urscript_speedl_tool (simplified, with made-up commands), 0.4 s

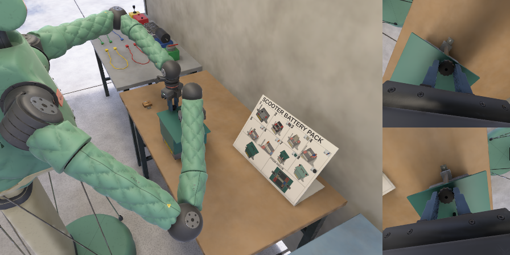R -3 844 937, 0 100 -1, -94 0 -35, 31. L -96 843 1126, 0 100 0, 66 0 75, 31. Base. Camera 1018, -1 66 75, 100 1 0

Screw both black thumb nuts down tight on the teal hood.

right: speedl(in_tool([0.000, 0.000, 0.000, 0.00, 0.00, -0.52]), a=5)
right: rq_move(161)
left: speedl(in_tool([0.002, -0.005, 0.000, 0.00, 0.00, -0.52]), a=5)
left: rq_move(149)
set_base([0.000, 0.000, 0.000])
